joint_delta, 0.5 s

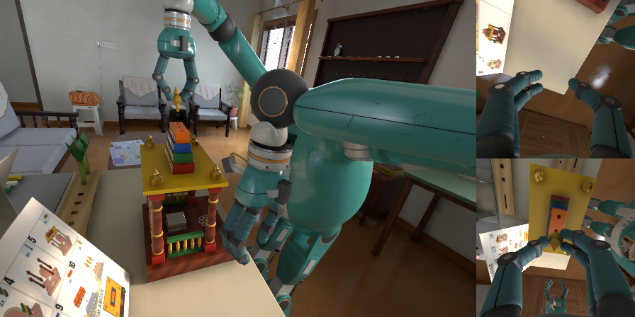R joints 144 39 -102 73 -44 93 42, 453 -15 454, -1 -1 -100, -97 -24 1, 16, tips 0 -19 145, 12 15 147, -12 14 146. L joints 91 96 -68 119 -74 89 -114, 381 339 273, 0 0 -100, -93 -36 0, 40, tips 0 29 145, 12 -28 146, -12 -28 146. Torso joints 469. Base. Camera 541 579 539, -40 -83 -38, -92 38 12

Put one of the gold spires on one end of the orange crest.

R482432514473495471516486t500504499i500495498m500496499 L500500500500500499500499t500500500i500500500m500500500 B500500500
